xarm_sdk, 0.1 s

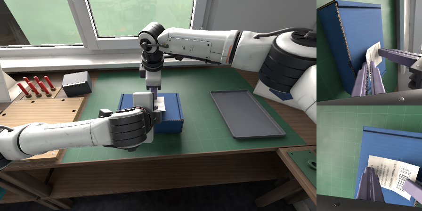R 607 -26 854, 24 -1 -97, -97 5 -24, 0. L 513 -21 866, 77 -22 -60, 61 -3 79, 6. Base. Head -5 43. Camera 151 -7 1230, 72 -6 -69, -8 -100 0
right.set_servo_cartesian([607.1, -26.1, 853.8, -166.1, 0.0, -92.8])
right.set_gripper_position(0)
left.set_servo_cartesian([512.6, -21.3, 865.6, 127.4, 6.3, 78.7])
left.set_gripper_position(43)
base.move(0.0, 0.0, 0.0)
head.move(-4.6, 43.5)

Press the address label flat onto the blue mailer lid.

right.set_servo_cartesian([608.0, -27.2, 846.1, -166.1, 0.0, -93.3])
right.set_gripper_position(29)
left.set_servo_cartesian([513.0, -21.4, 865.2, 127.7, 6.2, 78.8])
left.set_gripper_position(62)
base.move(0.2, 0.0, 0.0)
